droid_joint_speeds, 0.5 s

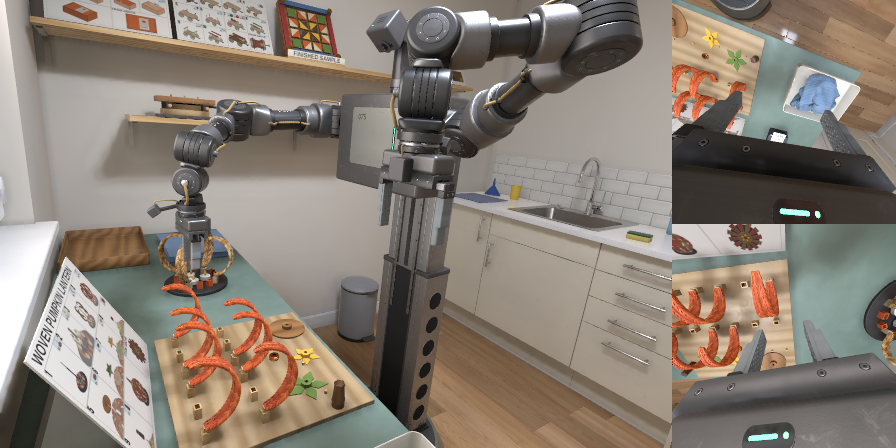R joints 89 5 -111 60 -70 9 -35, 624 -114 230, 2 0 -100, 2 -100 0, 53. L joints 138 57 -133 117 -79 21 143, 431 431 442, 0 0 -100, 0 100 0, 110. Torso joints 877. Base. Camera 895 840 598, -59 -77 -25, -80 59 7

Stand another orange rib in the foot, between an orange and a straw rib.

[-0.05, -0.19, -0.02, -0.28, -0.02, 0.05, 0.08, 0.52, 0.00, 0.00, 0.00, -0.01, 0.00, 0.00, -0.01, 0.00, 0.000, 0.000, 0.000, 0.000]
